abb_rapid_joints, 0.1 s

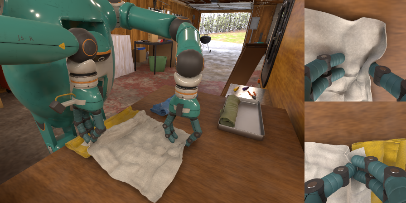R joints 71 62 -75 134 74 -83 -91, 299 -165 863, -1 0 -100, -100 1 1, 0, tips 0 -6 145, 12 3 146, -12 4 146. L joints 86 27 -84 76 -97 75 67, 487 13 823, 1 -1 -100, 100 -1 1, 29, tips 0 23 145, 12 -22 147, -12 -23 147. Torso joints 481. Base. Camera 624 -394 1138, -47 78 -41, 85 53 3
T_ROB_R: MoveAbsJ [70.8,61.7,-74.5,134.1,74.3,-83.3,-91.4], vmax, fine, tool0;
T_ROB_R: g_MoveTo 0.0;
T_ROB_R: Set_thumb [0.0,-5.9,145.4];
T_ROB_R: Set_index [11.5,2.7,146.1];
T_ROB_R: Set_middle [-11.5,3.5,146.1];
T_ROB_L: MoveAbsJ [86.0,27.1,-83.6,76.3,-96.6,75.0,67.0], vmax, fine, tool0;
T_ROB_L: g_MoveTo 28.8;
T_ROB_L: Set_thumb [0.0,23.4,145.5];
T_ROB_L: Set_index [11.5,-22.4,146.5];
T_ROB_L: Set_middle [-11.5,-22.6,146.8];
Set_torso [481.5];
Set_base [0.0,0.0,0.0];

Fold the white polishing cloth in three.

T_ROB_R: Set_thumb [0.0,23.0,126.6];
T_ROB_R: Set_index [11.5,-18.3,133.2];
T_ROB_R: Set_middle [-11.5,-17.8,133.4];
T_ROB_L: MoveAbsJ [86.2,28.2,-84.3,79.6,-99.7,73.3,69.8], vmax, fine, tool0;
T_ROB_L: g_MoveTo 42.0;
T_ROB_L: Set_thumb [0.0,30.3,145.5];
T_ROB_L: Set_index [11.5,-29.2,146.5];
T_ROB_L: Set_middle [-11.5,-29.3,146.8];
Set_base [-0.2,0.0,0.0];
